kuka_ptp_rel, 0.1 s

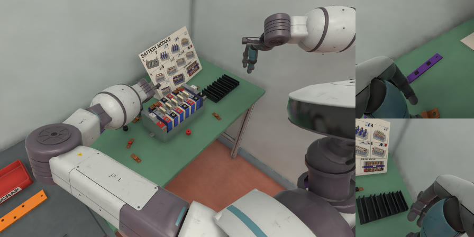R joints 149 68 -112 127 67 -90 90, 637 -338 300, -1 0 -100, 84 -54 0, 21, tips 21 37 154, 34 79 155, 9 79 155. L joints 120 35 -111 91 53 -68 94, 868 171 57, 0 0 -100, -90 -43 0, 10, tips 21 -36 153, 23 -80 155, 8 -54 93. Torso joints 437. Base. Camera 101 331 850, 58 -32 -75, -50 -87 -2

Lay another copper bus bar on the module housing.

R: GRIP(21.3)
L: PTP_REL {A1 -0.44, A2 -0.11, A3 -0.05, A4 -0.18, A5 -0.39, A6 0.21, A7 0.25}
L: GRIP(10.4)
L: SET_thumb({thumb_x 0.0, thumb_y 1.1, thumb_z 0.0})
L: SET_index({index_x 0.0, index_y -1.1, index_z 0.0})
